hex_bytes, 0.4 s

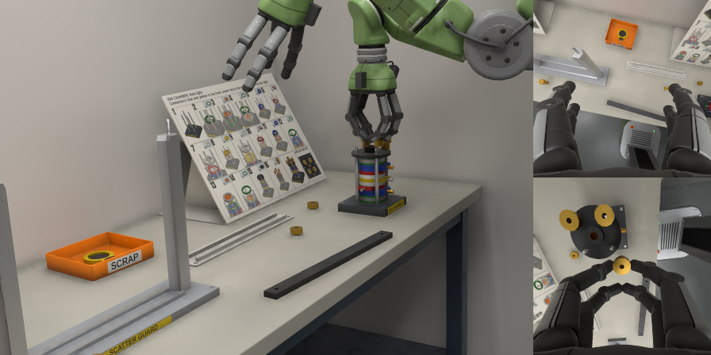R 201 307 1581, 0 100 -1, 78 0 -63, 18, tips 18 -17 146, 18 17 146, -18 7 142, -18 -7 142. L -18 130 1247, -43 88 19, 40 0 92, 126, tips 18 74 147, 18 -74 147, -18 -74 147, -18 74 147. Base. Camera 478, -1 23 97, 100 5 0

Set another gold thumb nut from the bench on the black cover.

88853B80A8088107E3F89800800800800800800800800800800800800803802803800800800000800800800800800800800800800800800800800800800
